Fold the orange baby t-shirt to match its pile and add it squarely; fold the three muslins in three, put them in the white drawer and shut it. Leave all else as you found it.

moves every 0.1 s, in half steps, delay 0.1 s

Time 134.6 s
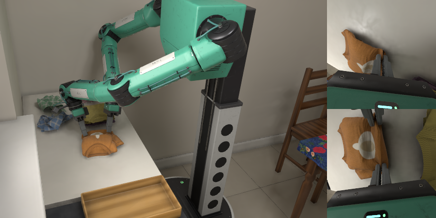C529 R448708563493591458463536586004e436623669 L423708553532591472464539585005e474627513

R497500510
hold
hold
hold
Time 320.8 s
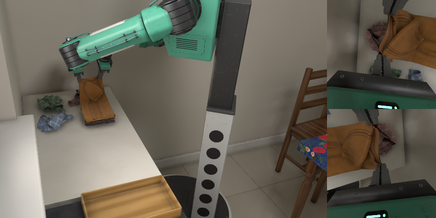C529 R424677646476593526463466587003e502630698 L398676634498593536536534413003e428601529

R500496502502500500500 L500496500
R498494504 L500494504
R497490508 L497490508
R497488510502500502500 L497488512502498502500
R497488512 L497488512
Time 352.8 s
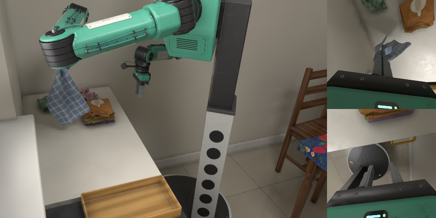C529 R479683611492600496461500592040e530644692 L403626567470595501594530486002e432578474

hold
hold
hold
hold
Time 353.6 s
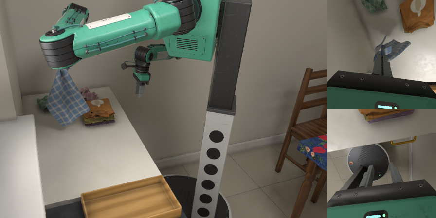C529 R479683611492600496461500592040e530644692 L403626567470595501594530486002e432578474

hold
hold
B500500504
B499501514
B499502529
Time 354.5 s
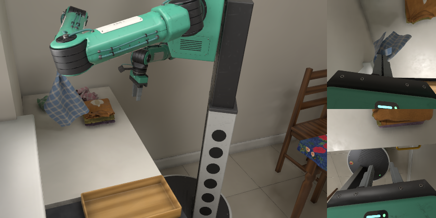C529 R476683602492600495450500586040e516644688 L406626548470595497595530498002e446578459

B497503574
L504498502 B497503572
B497504565
B498503555
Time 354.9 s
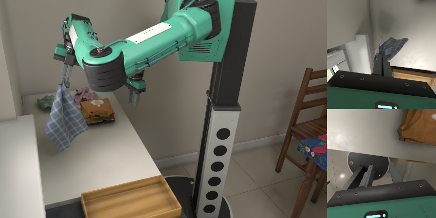C529 R474683584493600494433500574040e495644677 L416626517471595491594530518002e474578439

B499502543
B499501529
hold
hold
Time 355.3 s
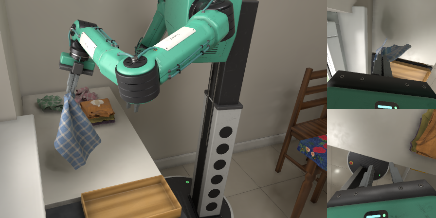C529 R475683573494600493424500565040e483644668 L426626499472595488591530530002e493578429

hold
hold
hold
hold
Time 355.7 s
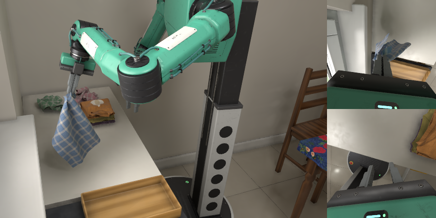C529 R474683573494600493424500564040e483644668 L426626499473595487590530530002e493578429

hold
hold
hold
hold
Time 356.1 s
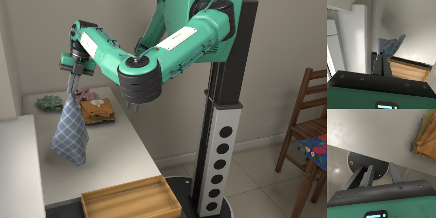C529 R475683573494600493424500564040e483644668 L426626499472595487590530530002e493578429

hold
hold
hold
R492498497496494502500 L504498502
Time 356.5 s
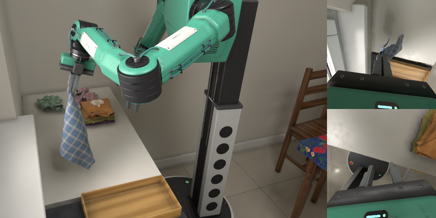C529 R475683573494600493424500564040e483644668 L426626499472595487590530530002e493578429

R483496492492488501500 L508498503
R473494487486480502500 L512496503
R468494482482474502503 L514496504502498498500
R464494480481472504500 L514496504
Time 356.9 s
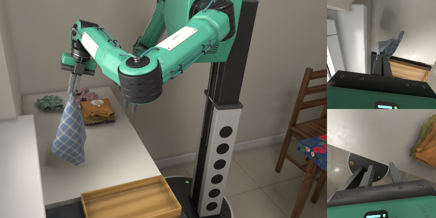C529 R471682571494599487418503558040e480642670 L427626499472595487590530530002e494578429

R462492479479472504500 L514496504
R464492480479472504500 L514496504500500498500
R462490479479470504500 L516496504
R464492480480470502500 L516498504502498498500
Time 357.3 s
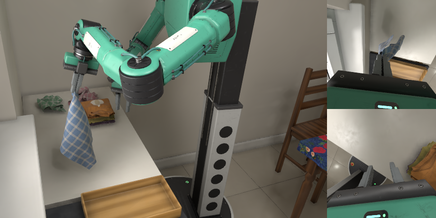C529 R463681567496596472408507539043e475637674 L430626500474596488591529531002e495578428

R464492480480472502503 L514498502
R466492480480472502500 L514496502
R466492480479472504500 L516496504500498498500
R464492480481472504500 L516496504
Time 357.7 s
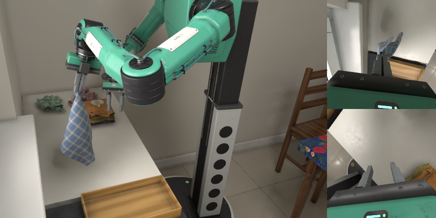C529 R455679562502591458402510517046e470633676 L432625500475596489591528532002e496578428

R466490482481472504500 L514496504
R466490480479470504500 L514496502502500498500
R466492480479470504503 L516498504
R466490482480472502500 L516498504502498498500
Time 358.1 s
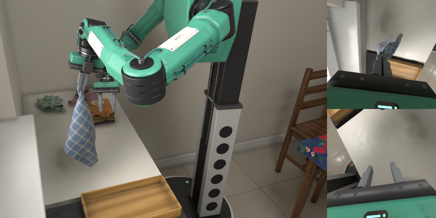C529 R447678558510584447400508495046e465629677 L435625501476597489591526533002e496578427

R466490482480472502504 L514496504
R466490482479472504500 L514496504
R468490482481472504500 L514496504
R473492487486478502500 L512496503502498498500
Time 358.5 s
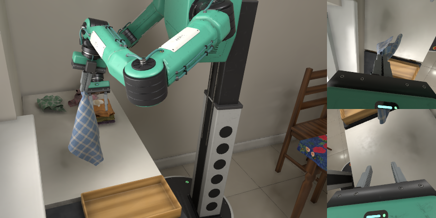C529 R439676554520576438404504473050e460626675 L438625501477597490591525534002e497578427

R481494490488484503500 L510496501
R491496495
hold
R504498502500498500500
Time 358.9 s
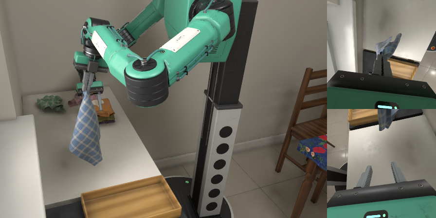C529 R435675552527571435408500462050e458626672 L439625501478597491591524535002e498578426

hold
R502498500500500500500
hold
hold
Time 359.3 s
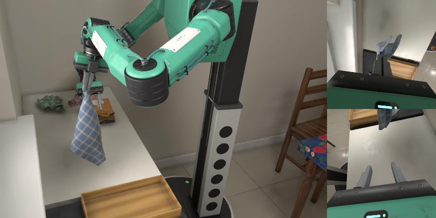C529 R435675552528571435408500461050e458626672 L439625501478597491591524535002e498578426

hold
hold
hold
hold
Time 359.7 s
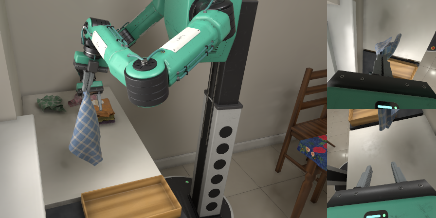C529 R435675552527571435408500461050e458626672 L439625501478597491591524535002e498578426

hold
hold
hold
hold
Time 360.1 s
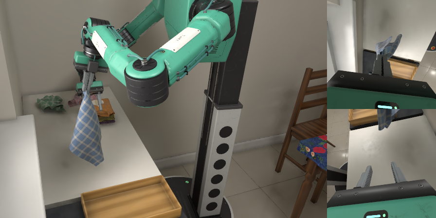C529 R435675552527571435408500461050e458626672 L439625501478597491591524535002e498578426

hold
hold
hold
hold
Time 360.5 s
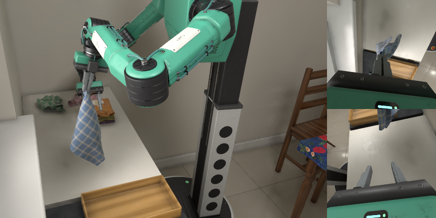C529 R435675552527571435408500461050e458626672 L439625501478597491591524535002e498578426

hold
hold
hold
hold
R505498493500506500500
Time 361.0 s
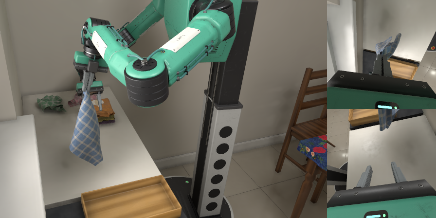C529 R435675552527571435408500461050e458626672 L439625501478597491591524535002e498578426

R510496483498514500503
R518494470498524502500
R520494464498530502500
R523492460496532500500
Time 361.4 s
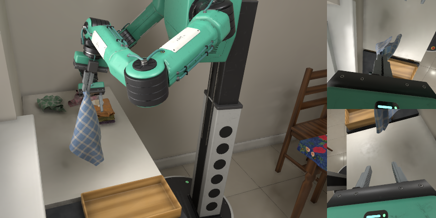C529 R436675548521570432405500470053e459628671 L439625501478597491591524535002e498578426

R521492460496532500500
R521492458496532500500
R521492460496532502500
R521490460496532502503
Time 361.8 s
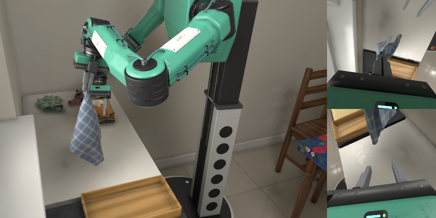C529 R440674540505569427400499493053e465634668 L439625501478597491591524535002e498578426

R521490462496532502500
R521492462496532500500
R521492462496534500500
R521492462496534502500
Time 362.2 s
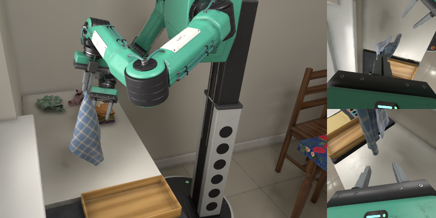C529 R444672531488566426401499516056e477644660 L439625501478597491591524535002e498578426

R518492464496532502500
R515492472498526500503
R512494481498520500500
hold
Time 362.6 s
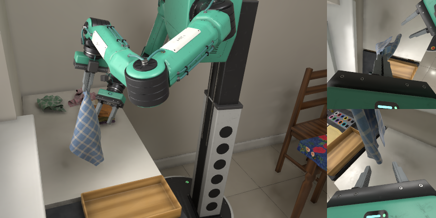C529 R448671523472565429407500537059e491653649 L439625501478597491591524535002e498578426

R502498500
R500498502 L502498504
hold
hold
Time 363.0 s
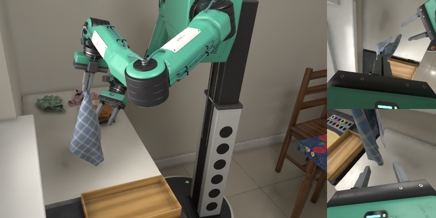C529 R449671522468564430409500542059e495654647 L439625501478597491591524535002e498578426

hold
hold
hold
hold
hold
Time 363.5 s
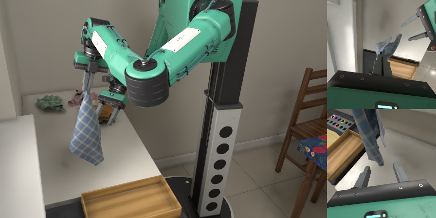C529 R449671522468564430409500541059e495654647 L439625501478597491591524535002e498578426

hold
hold
hold
R500498502500502502495
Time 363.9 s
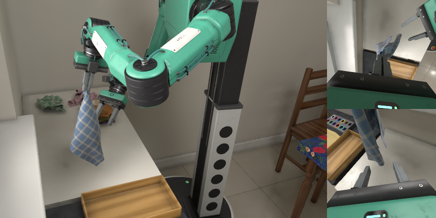C529 R449671522468564430409500541059e495654647 L439625501478597491591524535002e498578426

R494496497496504504500
R489492493489506505492
R481488488483508510500
R474486483476512513492
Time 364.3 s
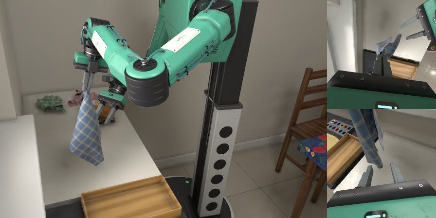C529 R447670521464560428410499544046e496654646 L439625501478597491591524535002e498578426

R468486482474514513500
R470486484474514513496
R475486487479512512500
R485490492485510508500
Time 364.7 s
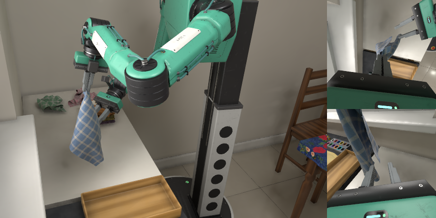C529 R440667517452543423415500553034e504656643 L439625501478597491591524535002e498578426

R492494497491506505500
R498496500
hold
hold
R500500498504498504500
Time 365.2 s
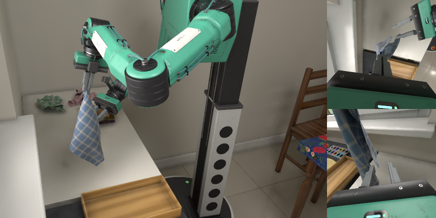C529 R438666516448537423417500556034e508657640 L439625501478597491591524535002e498578426

R499502494507494511500
R495506489510492517500
R493508487512490519500
R494508483512492518500
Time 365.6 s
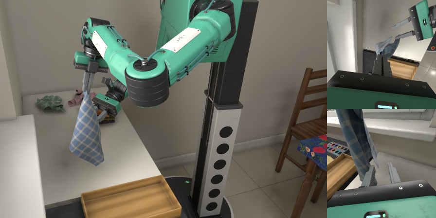C529 R438667514448537423415491552034e506657640 L439625501478597491591524535002e498578426

R492506483510494515500
R492506483505496509500
R490506485
R490508485
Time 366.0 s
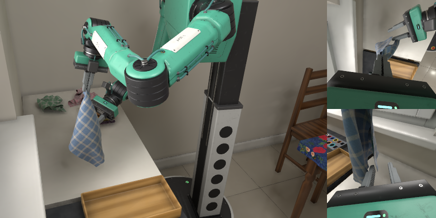C529 R436669510448537423414479547034e501656637 L439625501478597491591524535002e498578426

R492508485
R493504487
R495502491
R496500498
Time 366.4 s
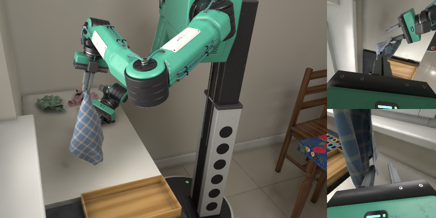C529 R433671507448537423414479547034e499656634 L439625501478597491591524535002e498578426

hold
hold
hold
hold
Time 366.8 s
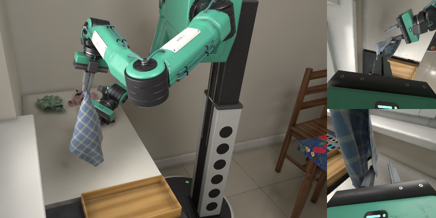C529 R433671506448537423414479547034e499656633 L439625501478597491591524535002e498578426

hold
hold
R502498502
hold
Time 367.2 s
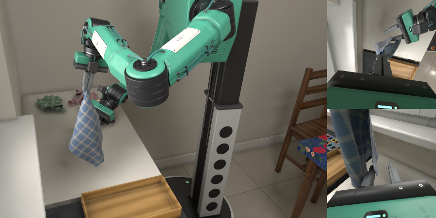C529 R433671506448537423414479547034e499656633 L439625501478597491591524535002e498578426

R502498502500500500466
hold
hold
hold
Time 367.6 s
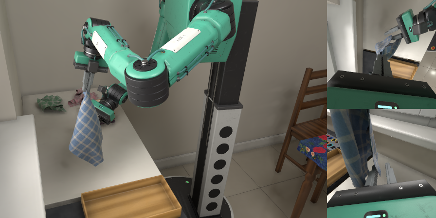C529 R433671506448537423414479547010e499656633 L439625501478597491591524535002e498578426

hold
hold
hold
hold
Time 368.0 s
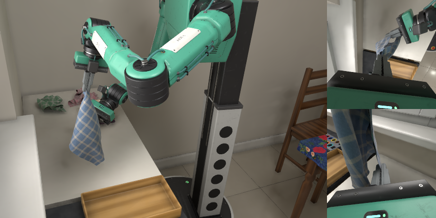C529 R433671506448537423414479547002e499656633 L439625501478597491591524535002e498578426

hold
hold
R497494512504496496500 L502502502
R493490525511492491500 L502506502
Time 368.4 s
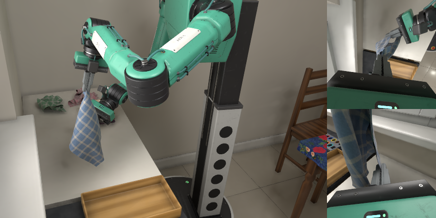C529 R433671506448537423414479547002e499656633 L439625501478597491591524535002e498578426

R485484541516486484500e395466552 L502510500
R482482548520484480500e379452556 L502514500500498498500
R480478552523482478500e379442550 L502514498
R484476550525480477500 L502514498500498498500
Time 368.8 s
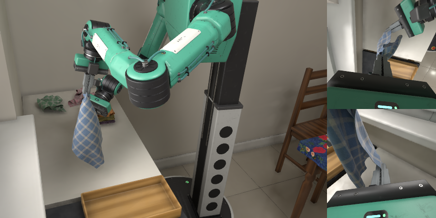C529 R430669513459550424409484538002e482650642 L439627501478597491591524535002e499579426

R487476545525480477500 L504514498502498498500
R489474541525480479500 L504514498502498498500
R490472535524480483500 L502514496500498498500
R490470531526480487500 L500512498500498498500
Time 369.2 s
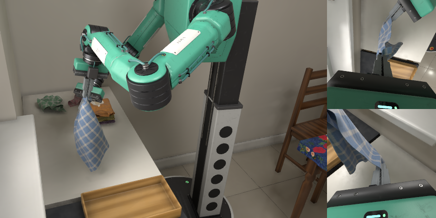C529 R426664522478568430403493524002e462638650 L439630500480598492590522537002e500581426

R491470529527480497500 L500512498
R489468529528478505500 L500512498
R489468525527476509500 L498512498
R489466523527476511500 L498510498500500498500
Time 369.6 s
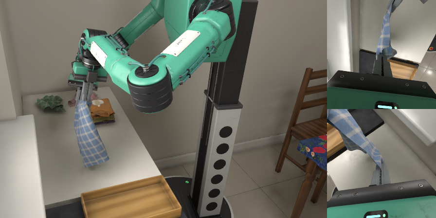C529 R424658529490581442401494509002e449627650 L439633499481598492590521537002e500582426

R489466523527478511500 L496510498
R489464523527478511500 L496512498
R490462521527478511500 L496512496502498498500
R492462519529476511500 L495510495
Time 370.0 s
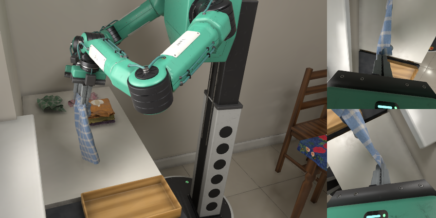C529 R421651533492590457401486490002e440618647 L438636498482598492591520537002e501583426

R492462515529476511500 L495508495
R494462513527478511500 L494510497
R495466509521482509500 L496508498500500498500
R497474508515488506500 L496504500
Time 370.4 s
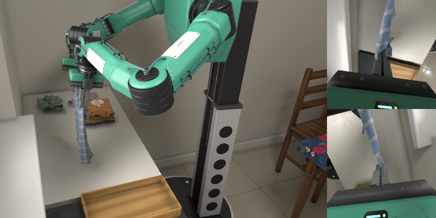C529 R419643536490596474406483471002e432608641 L436639497483598493591519538002e501584426

R497486506508494503500 L498500500
hold
R502498504
hold
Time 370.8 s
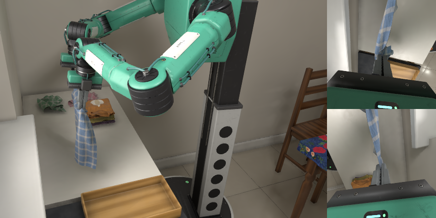C529 R419640537489598481408483464002e430604638 L435640497484598493591518538002e501584426

hold
hold
hold
hold
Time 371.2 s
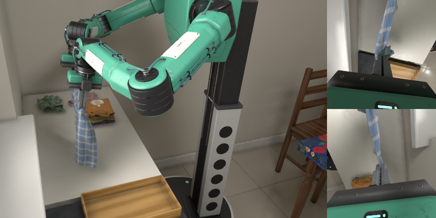C529 R419640537489598481408483464002e430604638 L435640497484598493591518538002e501584426

hold
hold
hold
R500498502 L502500500498508500500
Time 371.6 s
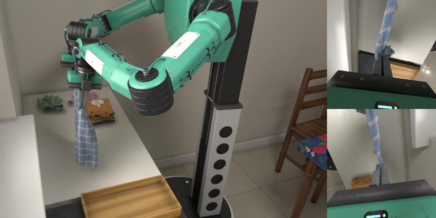C529 R419640537489598481408483464002e430604638 L435640497484598493591518538002e501584426

R498500500502500502500 L498500500496516500500
R496500500 L496500500494526497500
R494500499502500500500 L494500499494534497500
R492500499502500500500 L494500499494538497500
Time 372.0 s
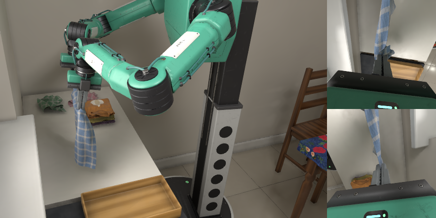C529 R418640536488598482408482464002e430604637 L435640496484598493595518527002e500584426

R492500499504500502500 L494500497494538497500e492486501
R494500499 L494500499492538497500
R494500497502498502500 L494500499492538497500
R494502499504498502500 L494502499494538497500
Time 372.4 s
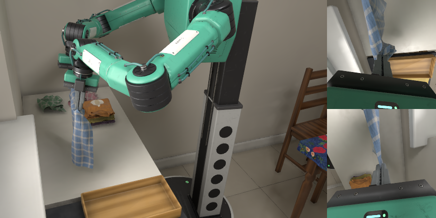C529 R416641536488598484408483464002e429603635 L433640496484598493599516499002e499581426

R492502499 L492500499494538497500
R492500499502500500500 L494500499494538497500
R492500497502500502500 L494500501494538497500
R494500499504500502500 L494500499494538497500
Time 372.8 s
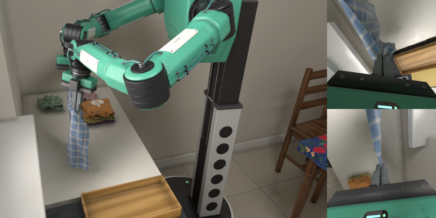C529 R414641535487598486409483463002e429602634 L431641495484598493595513471002e498580426

R494500499 L494500499494538499500
R494500499502500500500 L494500499494540499500
R494502497504500502500 L494500499492538497500
R492502499 L492500501494538497500
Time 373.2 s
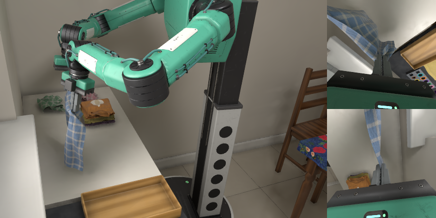C529 R413642534486598488409483462002e428602632 L430641494484598493583510445002e498578427

R492500499504500502500 L492502501494538497500e489490505
R494500499 L494502499494538497500e489488505
R494500497502500502500 L494500499494538497500
R494502499502500502500 L494500499494538497500
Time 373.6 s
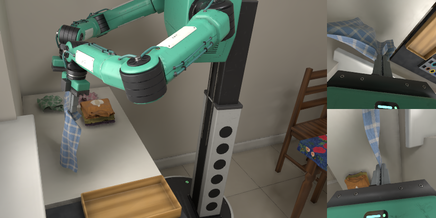C529 R411642533485598491409482462002e428601630 L428642494484598493565505424002e496576427

R494500499504500500500 L494500501494538497500
R496500500 L496500502494530499500
R496498500 L496498500496522500500
R498498502500500502500 L500498500498512500500
